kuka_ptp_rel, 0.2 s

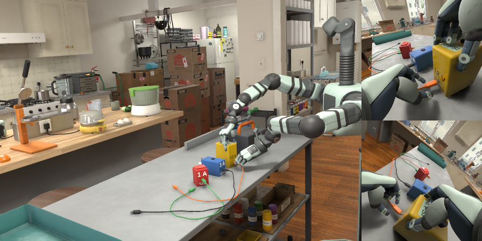R joints 111 3 48 64 15 -24 -40, 615 63 100, -12 22 -97, 76 65 5, 39, tips 9 1 104, 12 68 108, 5 39 57, -9 36 47. L joints 83 36 87 107 59 55 21, 577 100 34, 42 -48 -77, -76 -65 0, 14, tips 13 -21 104, 13 -58 105, 6 -36 62, -8 -34 55. Torso joints 689. Base. Camera 743 1673 573, 6 -98 -20, -100 -5 -7

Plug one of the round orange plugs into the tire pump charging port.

R: GRIP(24.0)
L: PTP_REL {A1 0.03, A2 0.21, A3 -0.05, A4 0.18, A5 -0.09, A6 -0.02, A7 -0.06}
L: GRIP(12.5)
L: SET_index({index_x -0.2, index_y 2.0, index_z 0.4})
